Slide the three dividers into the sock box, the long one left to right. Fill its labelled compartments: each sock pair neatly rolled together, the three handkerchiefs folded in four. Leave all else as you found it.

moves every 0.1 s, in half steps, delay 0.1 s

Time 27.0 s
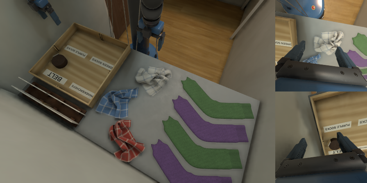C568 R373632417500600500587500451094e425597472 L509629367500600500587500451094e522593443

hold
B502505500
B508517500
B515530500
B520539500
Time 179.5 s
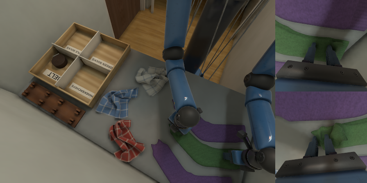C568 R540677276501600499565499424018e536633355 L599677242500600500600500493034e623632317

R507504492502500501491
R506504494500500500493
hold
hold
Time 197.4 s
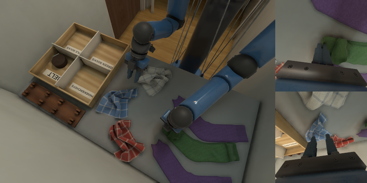C568 R487644328477591467582500443030e542628405 L530673278493600506571510430004e597615324

L510484490516498516500
L514486487516500516500
L515486486516500516500
L515490486516500516500
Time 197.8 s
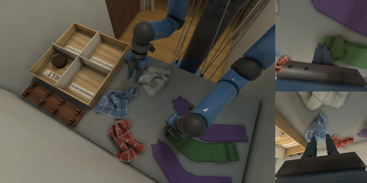C568 R487644328477591467582500443030e542628405 L533670276481597517570526434004e601616321

L516494484516500516500
L515496486514500515500
L515498486511500513500
L514502487510500510500
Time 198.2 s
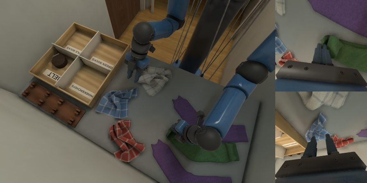C568 R487644328477591467582500443030e542628405 L536668273470591528566541437004e605615318

L514506487512500511500
L514510487512500511500
L512512486510500510500
L513514485510500510500
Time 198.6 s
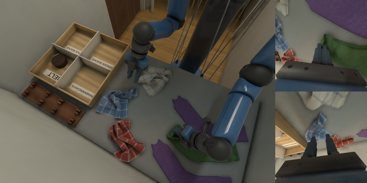C568 R487644328477591467582500443030e542628405 L539670270463586536562552441004e607614314

L514516487510500510500
L508510493505500507500
hold
L501500503500500500500
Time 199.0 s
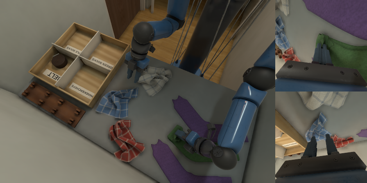C568 R487644328477591467582500443030e542628405 L541673267457581540559559444004e608613311

hold
L500498500
hold
hold
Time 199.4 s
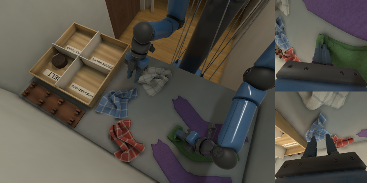C568 R487644328477591467582500443030e542628405 L541673268457581540559559444004e608613311

hold
hold
L504500493502500501500
L509502489504500505500
L510504490504500505500
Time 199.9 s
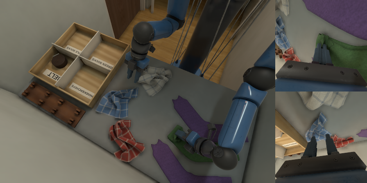C568 R487644328477591467582500443030e542628405 L542673267457580541558560445004e608612310

L508502493504500505500
L506500494504500505500
L505500496503500502510
L505500496499500497506
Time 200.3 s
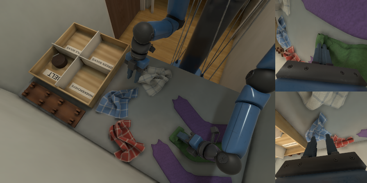C568 R487644328477591467582500443030e542628405 L543673265454577544556563447004e609611308

L505498496494500494514
L505498496492500491500
L504500498490500490510
L505500496486500488500
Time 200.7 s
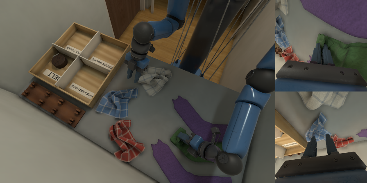C568 R487644328477591467582500443030e542628405 L544673264458581540559558444019e608612309

L506500497486500485505
L505498496485500482500
L505498496484500484500
L505498496492500491500
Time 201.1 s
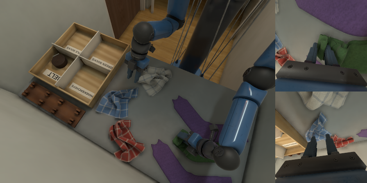C568 R487644328477591467582500443030e542628405 L545672263468590530565544438026e607614313

hold
L500500500
hold
hold
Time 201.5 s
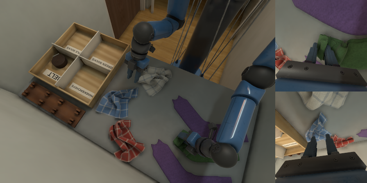C568 R487644328477591467582500443030e542628405 L546673263470591529566541437026e607614313

hold
L499500502
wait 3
L505490496492500493500
L508480493485500487500
L508478493482500483500
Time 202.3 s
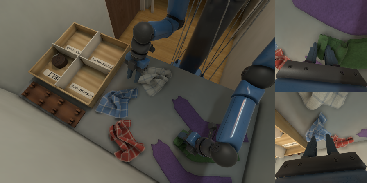C568 R487644328477591467582500443030e542628405 L546671262474593525568536436026e607615314

L506482497483500481504
L500484500483500481500
L496486502482500480506
L491486508478500478500
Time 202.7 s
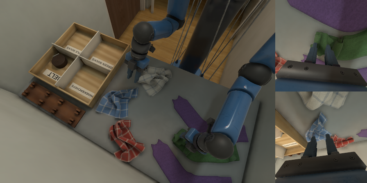C568 R487644328477591467582500443030e542628405 L547667262487598512572518432026e604615318

L484488516479500476508
L477490524479500476500
L473492526482500480500
L481494517488502489500
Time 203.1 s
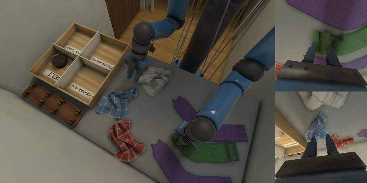C568 R487644328477591467582500443030e542628405 L543665266504600496573494431034e598615323

hold
hold
hold
hold
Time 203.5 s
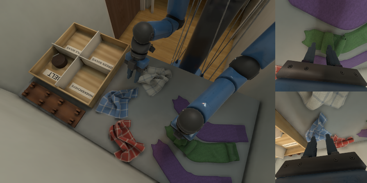C568 R487644328477591467582500443030e542628405 L542664267507599492572489431034e598615323

L489510515503498502500
L479522529506498506500
L476524530506500506500
L481522526506500506500
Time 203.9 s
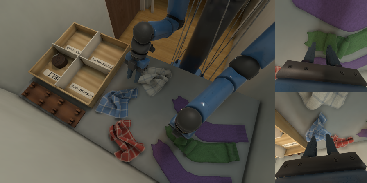C568 R487644328477591467582500443030e542628405 L539668271505600495572493431034e597615324

L485520519507500508500
L490520513507500508500
L496518507
L499518502
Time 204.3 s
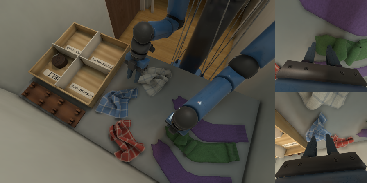C568 R487644328477591467582500443030e542628405 L536672275500600500573500431034e598616325

L499518502
L500516500
L500514500
L500512500
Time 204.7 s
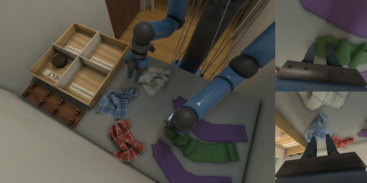C568 R487644328477591467582500443030e542628405 L536676275500600500573500431034e598616325

hold
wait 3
L500502500
L500504500
L500506500
